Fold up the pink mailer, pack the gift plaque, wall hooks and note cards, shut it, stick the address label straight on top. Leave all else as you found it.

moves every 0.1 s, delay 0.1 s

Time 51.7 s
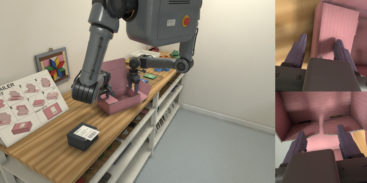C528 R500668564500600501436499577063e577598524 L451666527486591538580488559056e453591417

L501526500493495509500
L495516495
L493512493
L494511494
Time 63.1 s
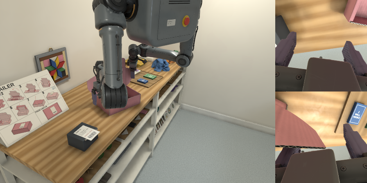C528 R500647595504596529508471595085e582595543 L456651489498600498577503563094e483590406

R471510540483469495500 L498501497501499500500e506498497
R468512534484466497500 L498500500
R470514522487468500500
R474515508492474503500 L501501500
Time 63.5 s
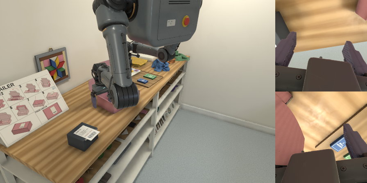C528 R485653611503600504455498589085e549589554 L456651487500600500577500564094e492588405

R483513499496482504500
R494509496
R500507496501499500500
hold
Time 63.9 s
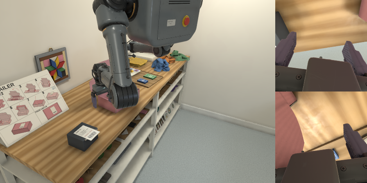C528 R481654611500600499441501581085e545585558 L456652487500600500577500564094e492588404

hold
hold
hold
L500500498
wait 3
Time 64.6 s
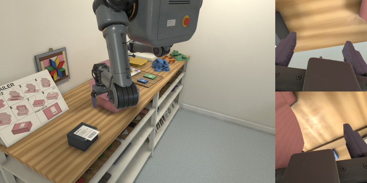C528 R481654611500600498441501580085e545585558 L456652487500600500577500564094e492588404

B500498501
B501492503
R502506498 B503484506
B506475510
B507467514
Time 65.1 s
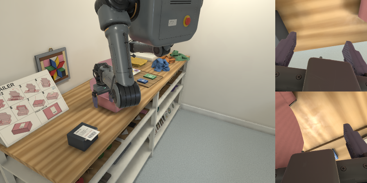C528 R482655613500600498440502580085e547585564 L459652489500600500576500565094e498588409

B508460517
B510454519
B512448521
B513443523
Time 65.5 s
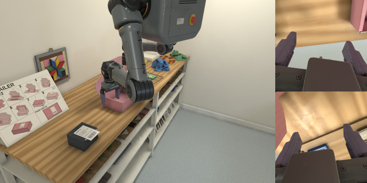C528 R486656626500600500436500577085e556586581 L470651501500600500572500569094e514588424

B513439525
B514436527
B515435528
B515434528
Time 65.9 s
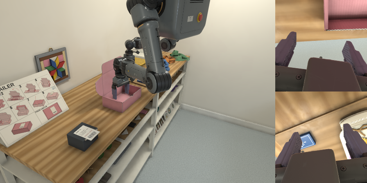C528 R491656645500600501430500571085e564586606 L485652519500600500566500575094e536588446

B515433527
B514434527
B514437526
B513440525
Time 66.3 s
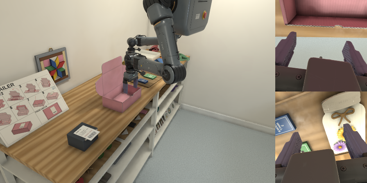C528 R495656665500600501424500565085e571586633 L499652539500600500560500580094e556588470

B512444524
B511449522
B510455518
B508462515
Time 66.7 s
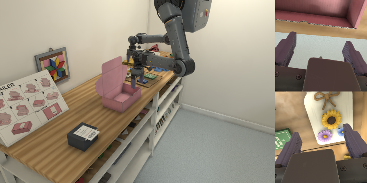C528 R496656680500600501420500560085e574586649 L509652555500600500554500584094e567588486

B507469513
B505477510
B503485506
B501493503
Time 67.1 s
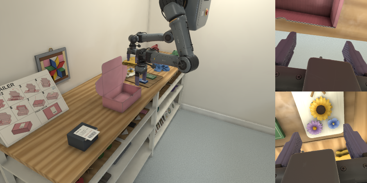C528 R497656691500600501418500557085e576586664 L514652566500600500551500586094e576588501

hold
hold
hold
hold
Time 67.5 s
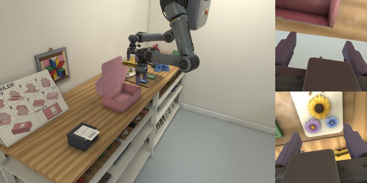C528 R497656691500600500418500557085e576586664 L515652566500600500551500586094e577588501

R494520493
R489540487
R490547489499500500500
R493545493
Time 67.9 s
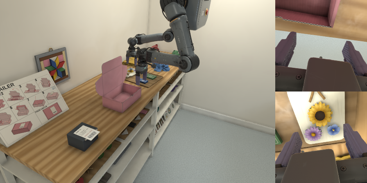C528 R494667687500600500417500557085e571582667 L515652566500600500551500586094e577588501

R497535497
R499523500
R500511501
hold
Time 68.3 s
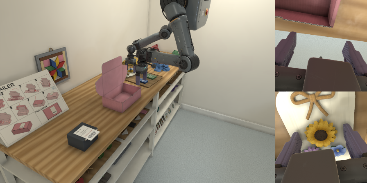C528 R493680686500600499418501557085e565578666 L515652567500600500551500586094e577588501

R501502500
R501502500501500500495
hold
hold
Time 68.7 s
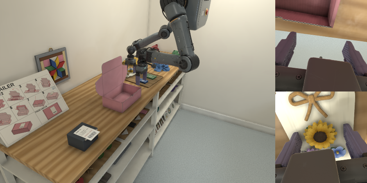C528 R492681686500600500418500557085e565578666 L515652567500600500551500586094e577588501

hold
R501502500500500500495
hold
R501502500500500500495
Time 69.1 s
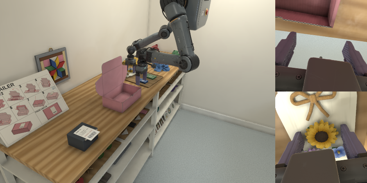C528 R492681686500600500418500557075e564578666 L515652567500600500551500586094e577588501

hold
R501502500500500500495
hold
R501502500500500500495
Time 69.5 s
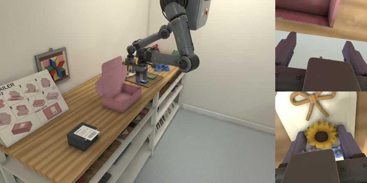C528 R492681686500600500418500557064e564578666 L515652567500600500551500586094e577588501

hold
R501502499500500500495
hold
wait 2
R501486499
